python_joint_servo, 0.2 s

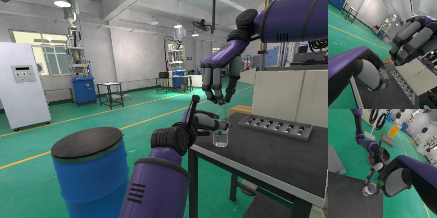R joints 101 -9 -77 35 118 -89 -71, 806 170 1022, 0 0 -100, -46 89 0, 24, tips 27 54 218, 41 103 220, 11 106 219, -17 71 115, -37 69 104. L joints 15 16 -6 119 40 -46 66, 807 175 915, 37 -90 -23, -93 -38 -1, 56, tips 27 -40 217, 37 -122 219, 7 -122 219, -21 -121 213, -48 -120 191. Torso joints 360. Camera 175 373 1158, 96 8 -27, 6 -100 -6
right.servo_j([1.763, -0.162, -1.351, 0.603, 2.059, -1.554, -1.233])
right.gripper.move(0.024)
right.move_thumb(0.027, 0.054, 0.218)
right.move_index(0.041, 0.103, 0.220)
right.move_middle(0.011, 0.106, 0.219)
right.move_ring(-0.017, 0.071, 0.115)
right.move_little(-0.037, 0.069, 0.104)
left.servo_j([0.256, 0.286, -0.110, 2.082, 0.694, -0.807, 1.149])
left.gripper.move(0.056)
left.move_thumb(0.027, -0.040, 0.217)
left.move_index(0.037, -0.122, 0.219)
left.move_middle(0.007, -0.122, 0.219)
left.move_ring(-0.021, -0.121, 0.213)
left.move_little(-0.048, -0.120, 0.191)
torso.move(0.360)

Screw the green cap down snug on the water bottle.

right.servo_j([1.763, -0.163, -1.351, 0.602, 2.059, -1.554, -1.234])
right.gripper.move(0.007)
right.move_thumb(0.028, 0.065, 0.215)
right.move_index(0.040, 0.097, 0.217)
right.move_middle(0.011, 0.101, 0.217)
right.move_ring(-0.017, 0.071, 0.110)
right.move_little(-0.036, 0.070, 0.099)
left.servo_j([0.255, 0.286, -0.109, 2.082, 0.695, -0.808, 1.150])
left.gripper.move(0.041)
left.move_thumb(0.027, -0.062, 0.212)
left.move_index(0.037, -0.109, 0.216)
left.move_middle(0.007, -0.116, 0.218)
left.move_ring(-0.022, -0.117, 0.212)
